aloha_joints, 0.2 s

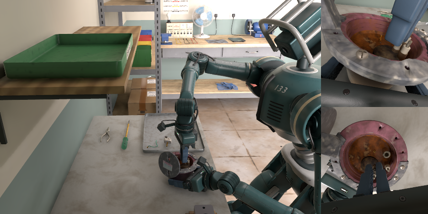R joints 102 7 -109 89 -77 73 68, 436 27 94, 0 0 -100, 16 -99 0, 8. L joints 1 26 -33 117 -151 29 -5, 449 35 24, 70 -65 -29, -68 -74 2, 99. Torso joints 351. Base. Camera 568 956 703, -5 -92 -39, -100 5 -1
[0.011, 0.455, -0.568, 2.034, -2.642, 0.498, -0.090, 0.90, 1.781, 0.131, -1.903, 1.552, -1.347, 1.277, 1.195, 0.07, 0.351, 0.000, 0.000, 0.000]

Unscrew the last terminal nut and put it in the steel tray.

[0.011, 0.455, -0.567, 2.035, -2.643, 0.498, -0.090, 0.81, 1.767, 0.135, -1.887, 1.552, -1.362, 1.290, 0.971, 0.06, 0.351, 0.000, 0.000, 0.000]
